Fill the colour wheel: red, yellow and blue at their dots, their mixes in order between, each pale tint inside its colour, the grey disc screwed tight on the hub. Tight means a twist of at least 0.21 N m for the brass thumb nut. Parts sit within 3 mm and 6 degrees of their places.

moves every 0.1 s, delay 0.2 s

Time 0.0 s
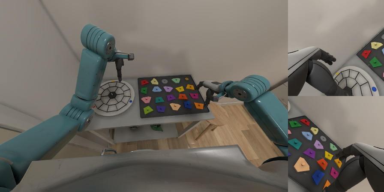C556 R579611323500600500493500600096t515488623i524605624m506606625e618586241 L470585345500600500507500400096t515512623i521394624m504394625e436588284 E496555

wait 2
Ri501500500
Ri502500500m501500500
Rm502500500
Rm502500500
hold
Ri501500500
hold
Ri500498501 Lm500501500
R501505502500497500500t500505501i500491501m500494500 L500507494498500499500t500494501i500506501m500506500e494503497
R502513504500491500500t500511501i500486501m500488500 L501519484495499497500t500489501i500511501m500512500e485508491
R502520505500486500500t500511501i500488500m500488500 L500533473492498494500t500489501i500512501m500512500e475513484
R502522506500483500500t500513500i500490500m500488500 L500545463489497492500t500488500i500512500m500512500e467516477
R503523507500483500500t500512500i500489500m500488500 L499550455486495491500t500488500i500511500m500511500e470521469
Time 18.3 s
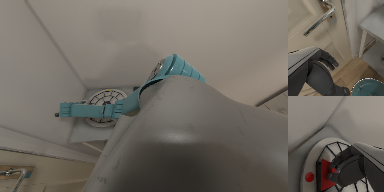C552 R402654335500600499499501600005t516535624i524555625m507554625e476601304 L425627224544588518590456495060t515491624i521416625m504416625e457610159 E427552

hold
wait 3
R501501500
hold
hold
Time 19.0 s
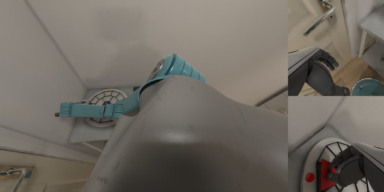C552 R402654335499600499499501600005t516535624i524555625m507554625e476602304 L425627224544588518590456495060t515491624i521416625m504416625e457610159 E427552

hold
R500503500500495499500
R500507500500491499500
R500508500500493500500
R500506500
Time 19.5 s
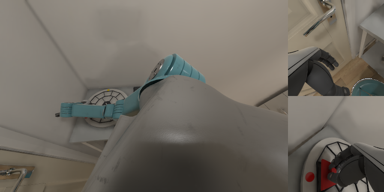C552 R402655335500600499496501600005t516535624i524555625m507554625e477602305 L425627224544588518590456495060t515491624i521416625m504416625e457610159 E427552

R500506500
R500505500
R500503500
hold
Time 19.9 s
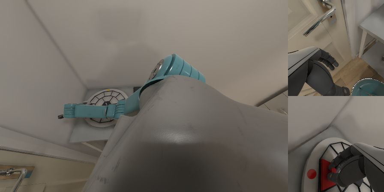C552 R402658335500600499490501600005t516535624i524555625m507554625e478603305 L425627224544588518590456495060t515491624i521416625m504416625e457610159 E427552

hold
Rt500504499i499497500m500498500
Rt499500500i500499500m500499500
Rt500499500i500501500m500501500
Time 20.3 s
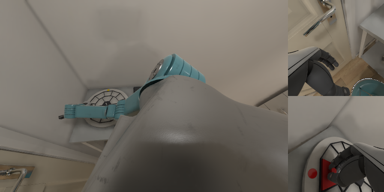C552 R402659335500600499490501600005t516535624i524555625m507554625e478603305 L425627224544588518590456495060t515491624i521416625m504416625e457610159 E427552

Rt500499500i500502500m500502500
Rt500498500i500503500m500503500
Rt500498500i500504500m500503500
Rt501498500m500503500
